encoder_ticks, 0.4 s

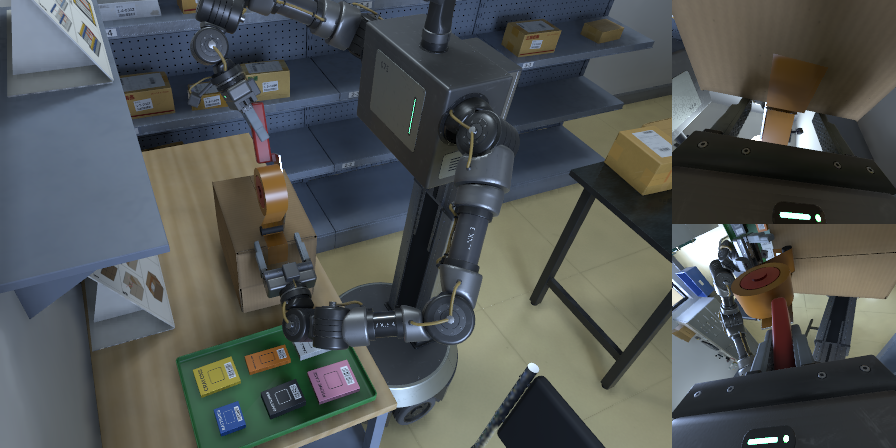R joints 114 18 -94 90 -62 48 0, 472 -4 448, -33 49 -81, -9 -87 -49, 22. L joints 36 39 -52 83 -35 60 36, 486 121 232, -9 -96 27, 100 -10 0, 85. Torso joints 818. Base. Camera 807 938 1123, -36 -63 -68, -89 45 6
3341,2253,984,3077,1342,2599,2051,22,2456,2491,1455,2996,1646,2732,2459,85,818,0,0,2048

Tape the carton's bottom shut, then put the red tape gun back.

3323,2423,970,3191,1364,2604,1992,0,2460,2492,1449,2992,1644,2730,2454,85,817,0,0,2048
